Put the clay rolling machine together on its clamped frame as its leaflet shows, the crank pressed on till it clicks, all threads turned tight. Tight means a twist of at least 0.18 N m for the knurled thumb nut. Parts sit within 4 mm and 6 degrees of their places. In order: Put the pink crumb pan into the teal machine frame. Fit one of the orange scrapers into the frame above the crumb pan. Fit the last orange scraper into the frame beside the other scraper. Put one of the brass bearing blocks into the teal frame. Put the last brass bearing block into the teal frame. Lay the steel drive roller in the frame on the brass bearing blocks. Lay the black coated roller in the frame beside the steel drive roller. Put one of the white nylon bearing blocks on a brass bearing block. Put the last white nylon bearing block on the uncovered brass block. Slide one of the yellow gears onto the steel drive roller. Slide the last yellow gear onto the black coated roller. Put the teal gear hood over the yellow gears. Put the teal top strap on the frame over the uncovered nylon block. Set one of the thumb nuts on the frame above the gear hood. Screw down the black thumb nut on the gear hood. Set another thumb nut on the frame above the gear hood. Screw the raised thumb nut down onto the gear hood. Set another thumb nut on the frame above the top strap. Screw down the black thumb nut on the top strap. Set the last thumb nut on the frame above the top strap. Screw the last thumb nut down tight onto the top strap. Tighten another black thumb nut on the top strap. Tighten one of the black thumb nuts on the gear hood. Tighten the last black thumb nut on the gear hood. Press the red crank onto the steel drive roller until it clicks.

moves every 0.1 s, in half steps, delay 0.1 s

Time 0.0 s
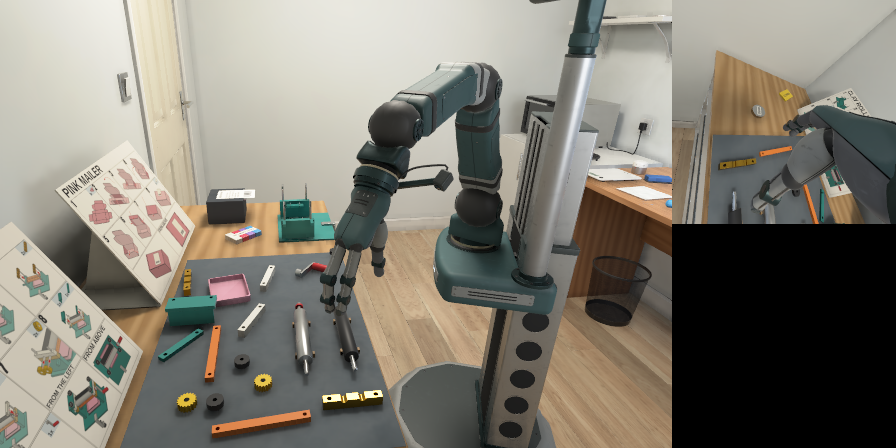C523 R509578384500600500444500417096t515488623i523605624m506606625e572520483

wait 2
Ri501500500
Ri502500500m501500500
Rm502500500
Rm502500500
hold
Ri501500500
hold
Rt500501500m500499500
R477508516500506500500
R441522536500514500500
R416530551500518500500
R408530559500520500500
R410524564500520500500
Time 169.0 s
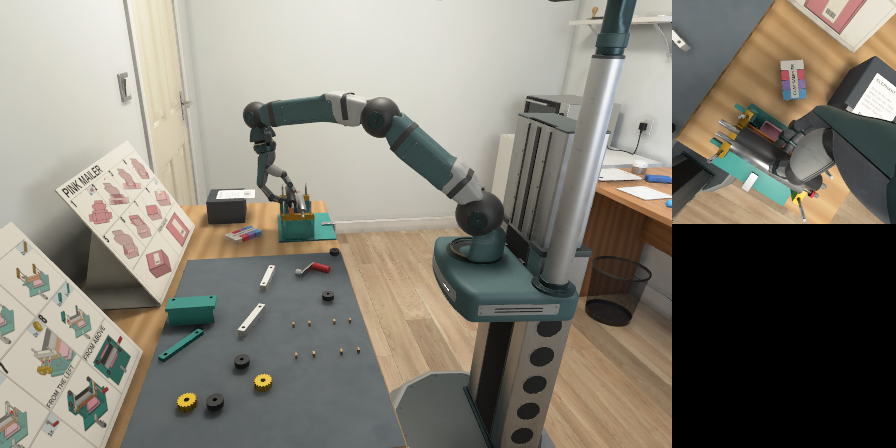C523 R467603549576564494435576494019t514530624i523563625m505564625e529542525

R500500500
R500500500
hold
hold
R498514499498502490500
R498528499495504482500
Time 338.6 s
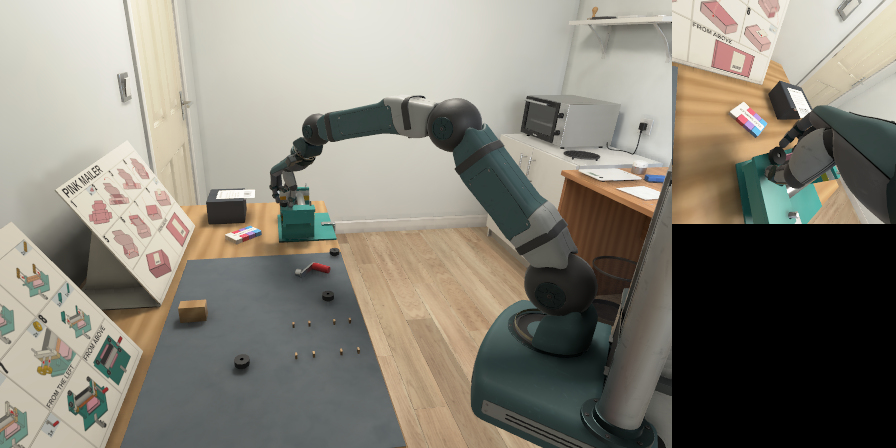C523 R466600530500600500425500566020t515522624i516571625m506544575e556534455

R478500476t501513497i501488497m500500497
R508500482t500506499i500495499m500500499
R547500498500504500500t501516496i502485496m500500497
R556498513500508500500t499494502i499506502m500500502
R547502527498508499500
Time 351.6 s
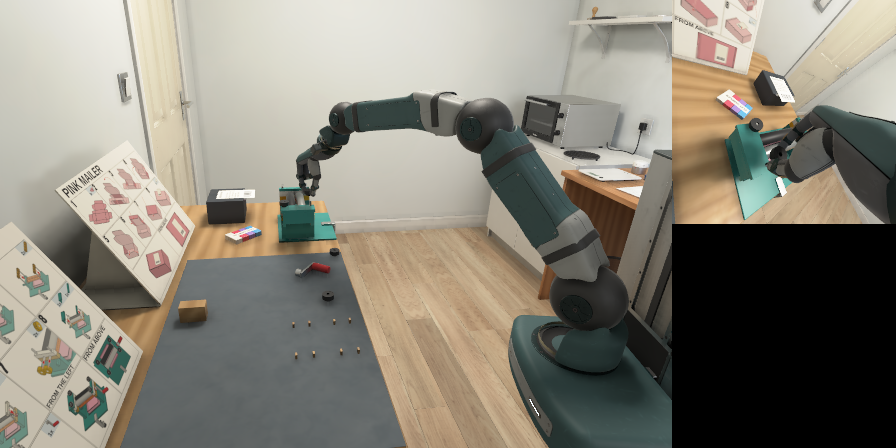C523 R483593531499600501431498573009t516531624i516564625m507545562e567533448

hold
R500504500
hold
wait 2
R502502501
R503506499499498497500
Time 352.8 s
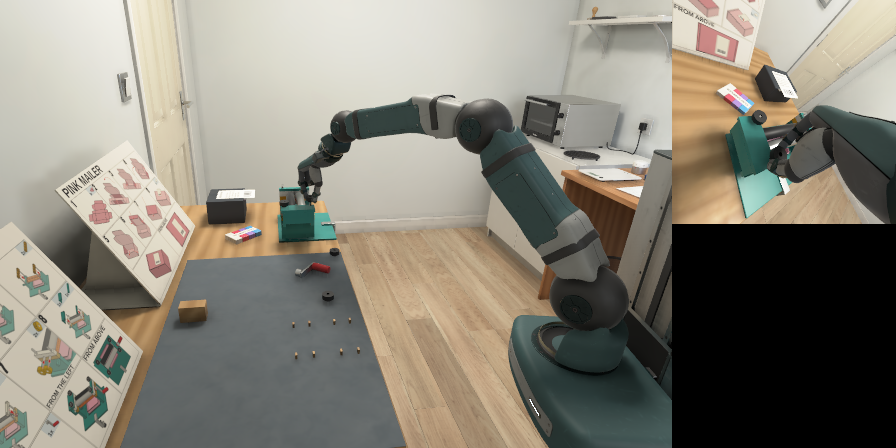C523 R484597531499600502431498572008t516531624i516564625m507545562e567533448

hold
hold
hold
R500504500
R501508498
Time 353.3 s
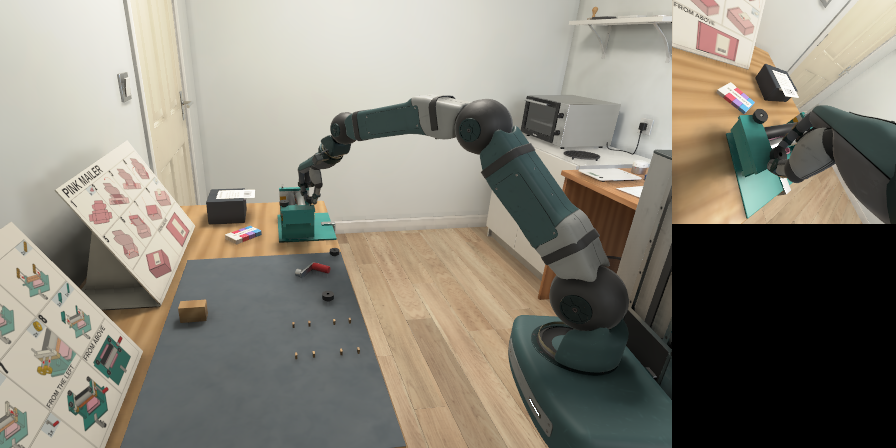C523 R484598531499600502431498572008t516531624i516564625m507545562e567533448

hold
R500502500
hold
R501502498
Rt501515495
Rt500511497i501487497
R501500498t500504499i500496499
Rt500499500i500501500
R500500500t501496500i501503500
Rt501494500i501504500
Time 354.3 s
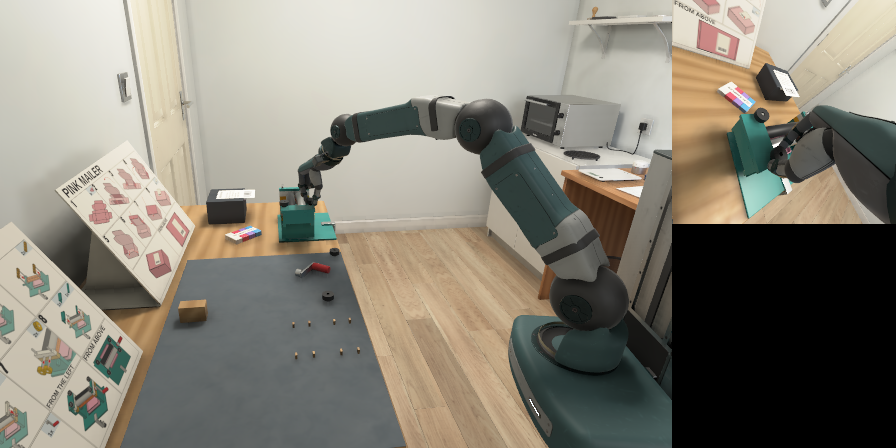C523 R484599531499600502431498572010t516531624i515566626m507545562e567533448

Rt500492500i500505500m500499505
Rt499494500m500499506
Rt499497500i499501500m500501507
Rm500500506
R499498502498500499500m500500506
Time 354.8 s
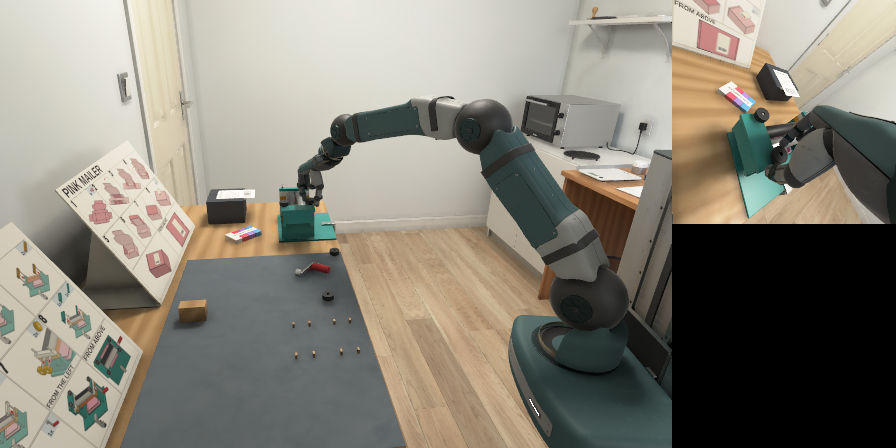C523 R484599531499600502431498572020t515523624i515572626m507544569e567533448

R499496502496502498500m500499504
hold
hold
R500498500m500500501
hold
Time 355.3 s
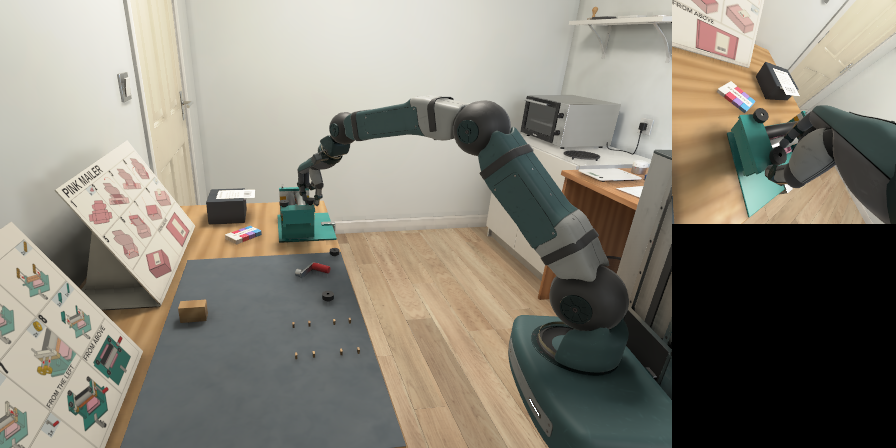C523 R484598532500600500432500573020t515523624i515571626m507543574e567534449

hold
hold
R485500491498498499500t500503499i500496499
R475500484498496499500t500509498i501490498m500500498
R505502485t500504499i501495499m499500500
R545500493500504500500t500510498i501491498m500500498
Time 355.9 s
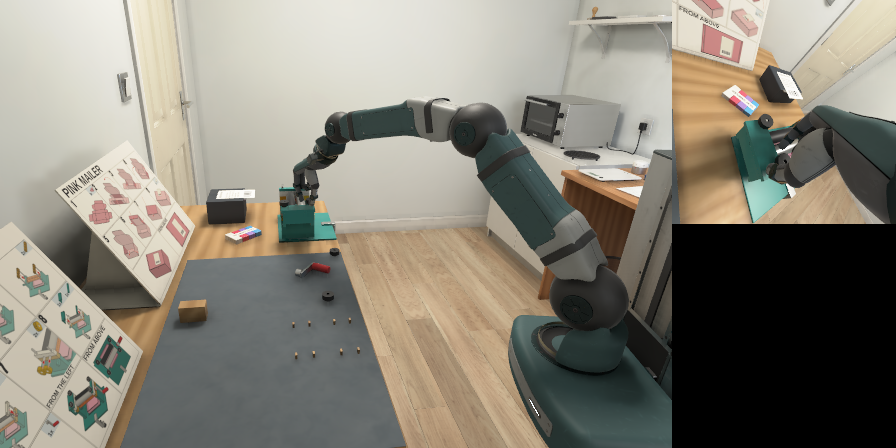C523 R481598529500600499430501572012t515527623i516565624m507543573e565535449

R558496507500508500500t499496501i499505501m500500501
R549500523498508499500m500500501
R522502528t500493502i499490499
R483500527i500492499
R452502522500496500500i500498500
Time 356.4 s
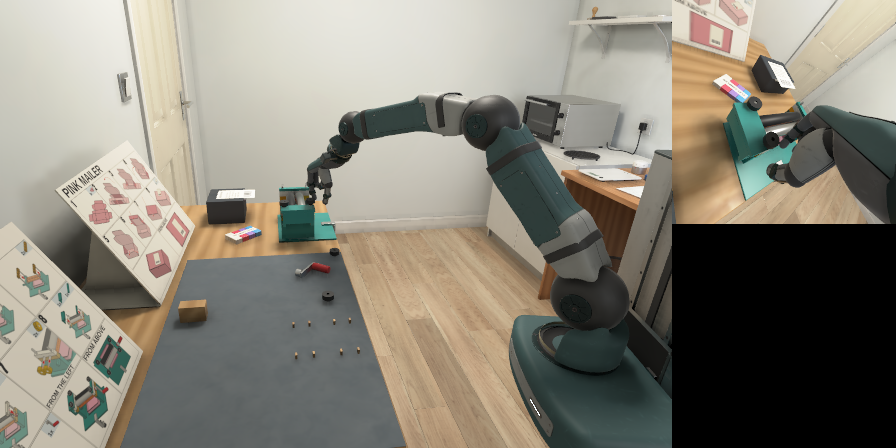C523 R490598533500600499434501575017t515525624i515570625m506543574e570532448

R439502511500494500500
R443500493500492500500
R455500479502492501500t504506499
R482502472t508514499
R515500472t506517498
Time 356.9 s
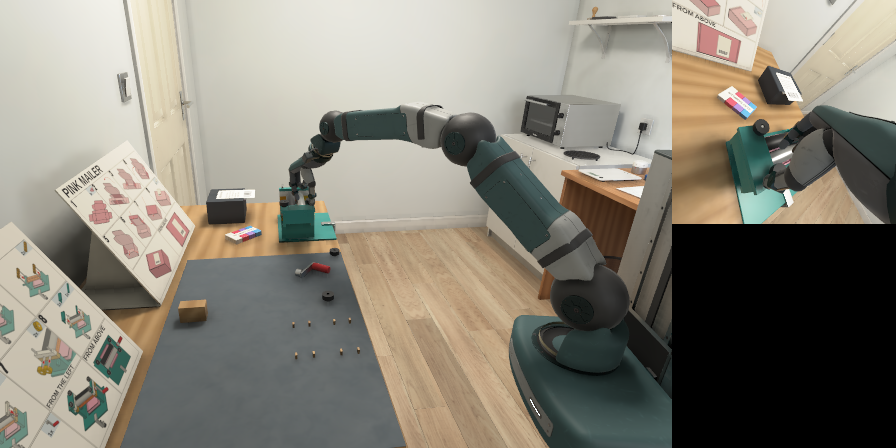C523 R478599532501600500429501571025t514516625i515569625m506543574e562540452

R550498479499504502500
R564498490500508500500t499501500
R557500507500508500500t498497501
R545502521498508499500
R518502528i501488499
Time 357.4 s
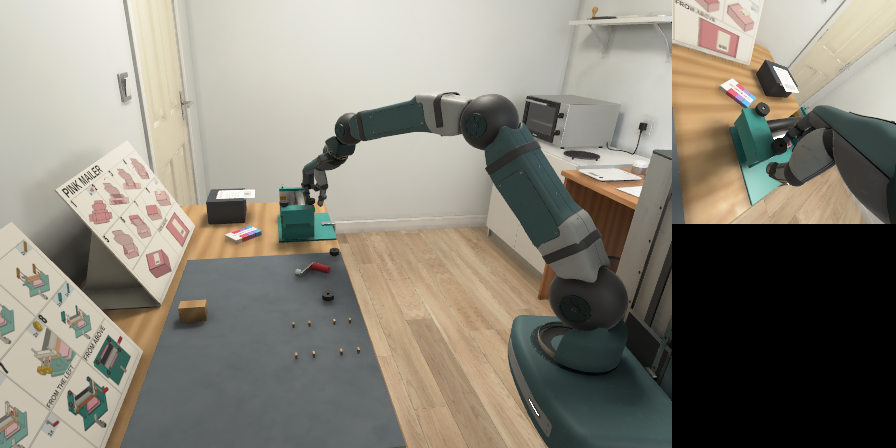C523 R489599530500600500433500574020t516526624i514578626m506543574e569531447

R482500529i501490499
R451502524500496500500i500498500
R438502511500492500500i500501500
R444500492500492500500
R455500479500492500500
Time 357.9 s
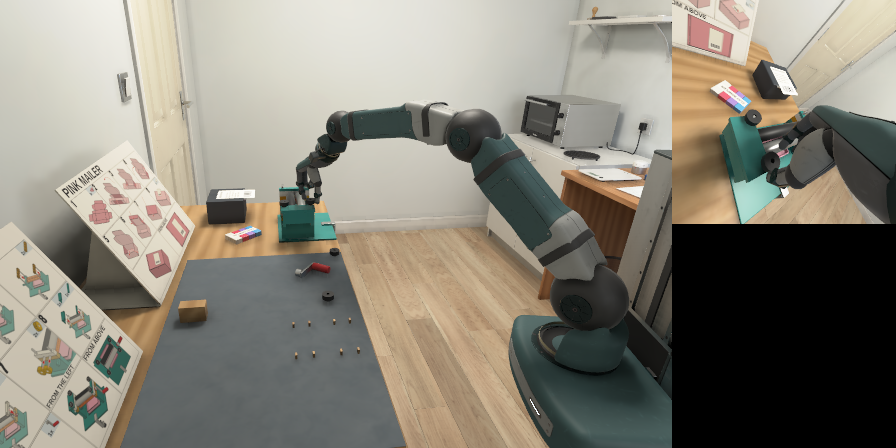C523 R482599535501600499432501573025t508516625i515568626m506543574e564538452

R482502472t509513499
R514502471t508517498
R550498479501504503500t504511498
R564496490502508501500t500502500
R558500507500508500500t498497501
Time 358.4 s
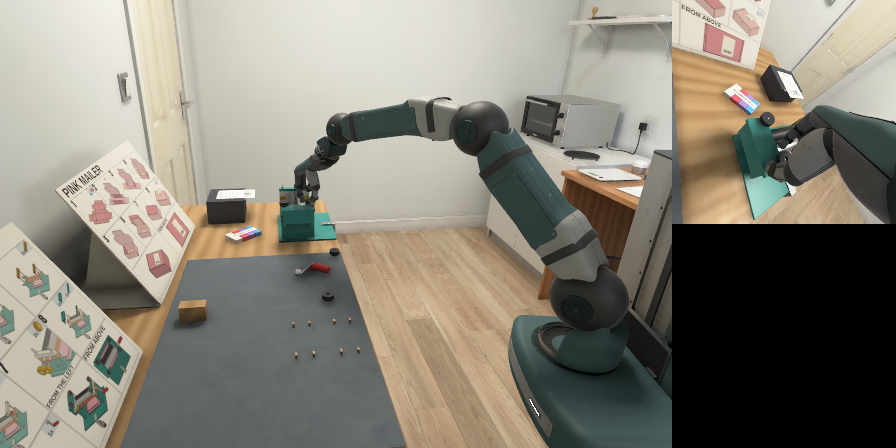C523 R484599529500600500431500572014t518528623i515571626m506543574e566534448

R545502521498508499500
R518500528i500487498
R482500529t499499500i500490498
R451502524500496500500i500498500
R438502511500492500500
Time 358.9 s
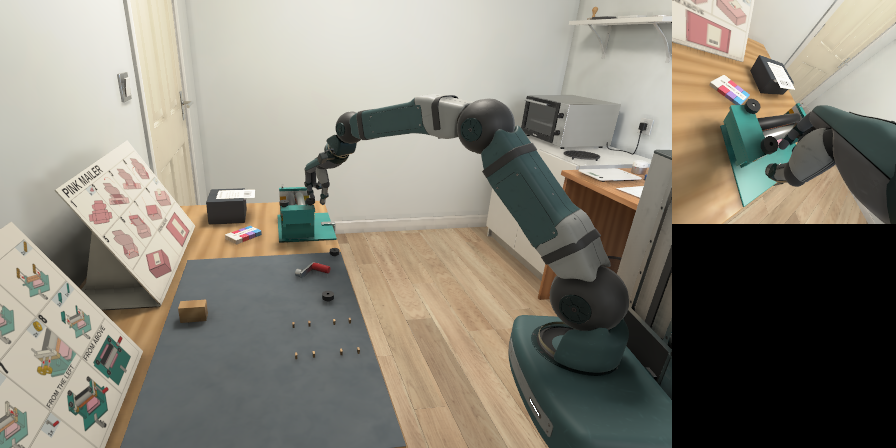C523 R487599535500600499434501575016t516525624i515567625m506543574e568533449

R444500492500492500500i500502501
R455502479500494500500
R482502472t509513500
R514502471t508517499
R548498478502502501500t504511499
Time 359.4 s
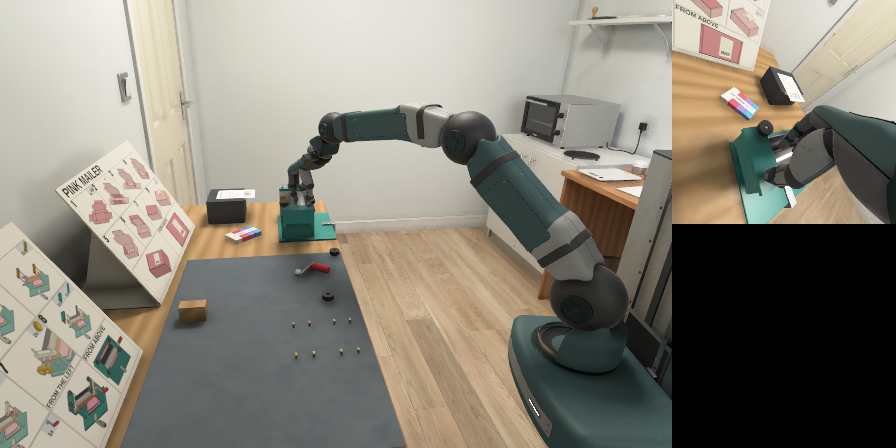C523 R478599531501600499430501571019t515522625i515569626m506543574e562539451

R564498490500506500500t500502500
R558500507500508500500t498498500
R545500521498508499500t498496500
R518500528i500488498
R482500529i500490498
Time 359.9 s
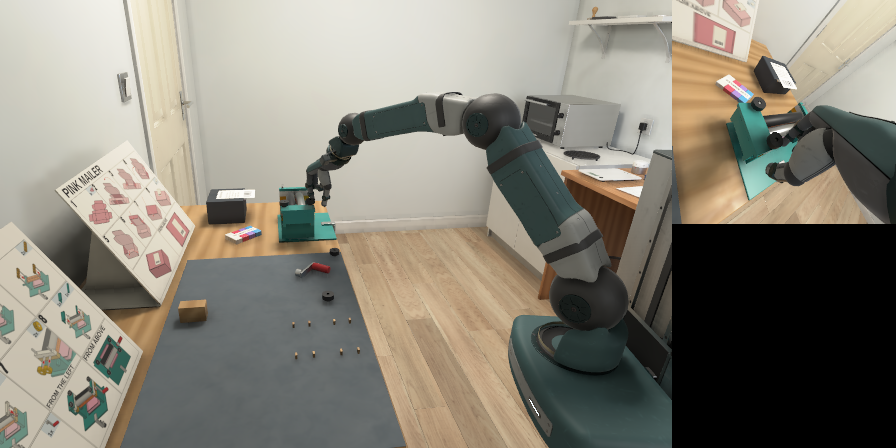C523 R491599532500600499434501575018t516525624i515572626m506543574e570531447

R452504522500496500500i500498499
R438502511500494500500t499500500i500501500
R443500493500492500500i500502501
R455500479502492501500t504506500
R482500472t509514499
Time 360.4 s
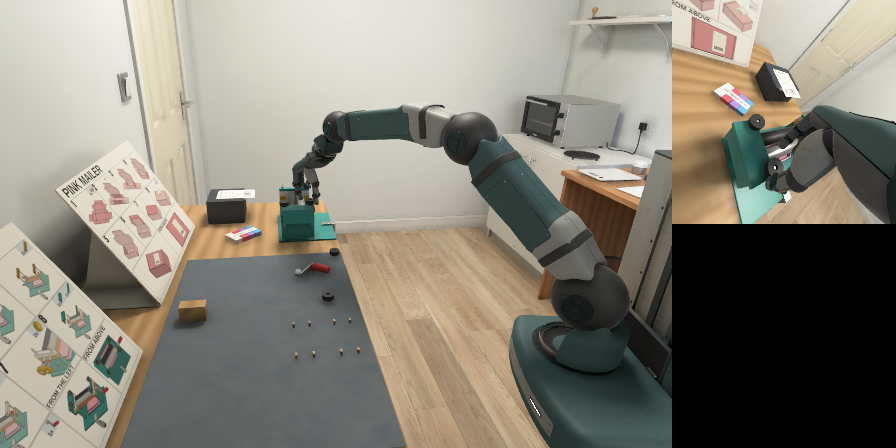C523 R478599533501600499430501571030t511512625i515570625m506543574e562540452

R515500472t507518499
R550500479500504500500
R562498489500508500500t500501500
R557500507500508500500t498497500
R545502521498508499500i500494499
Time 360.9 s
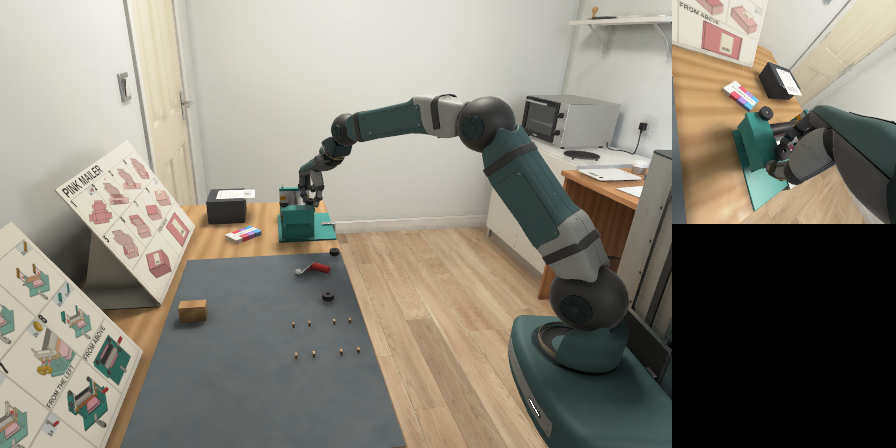C523 R486599529500600500432500573018t517528624i515578627m506543574e568532447

R518500528i500488498
R482500529i501490498
R452502522500496500500i500498500
R438502511500492500500
R443500493500492500500i500502501
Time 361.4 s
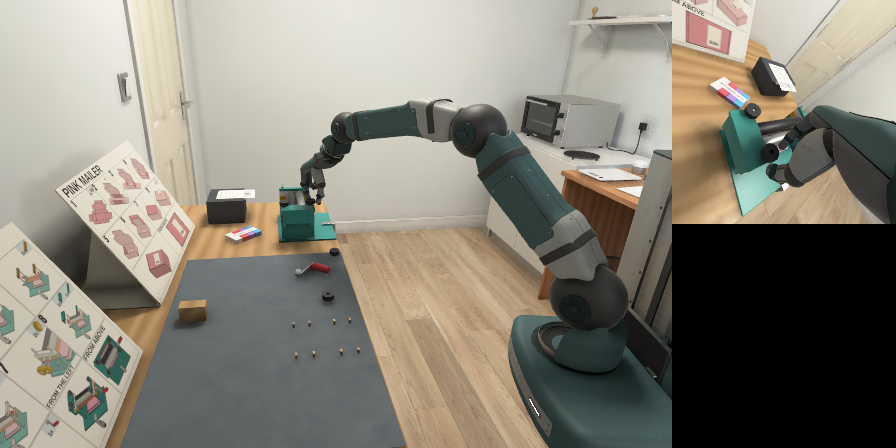C523 R483599535501600499432501573022t511519624i515568625m506543574e564538452

R453500482502494501500
R469502486502496501500t509514500
R485502495t507518499
Rt504514499
Rt501505499
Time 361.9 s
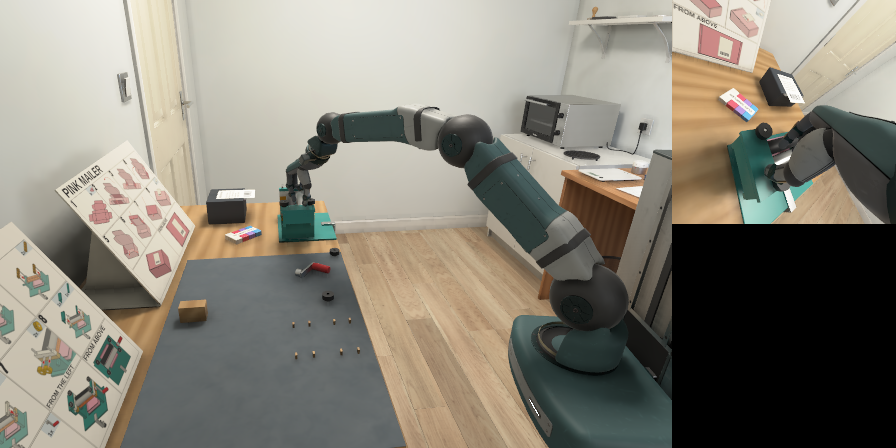C523 R476599533501600499430501571014t517527624i516569626m506543574e561541452

Rt498498500
R500500500500500500500
R508500493t498496501
R523500480
R540498477500502500500
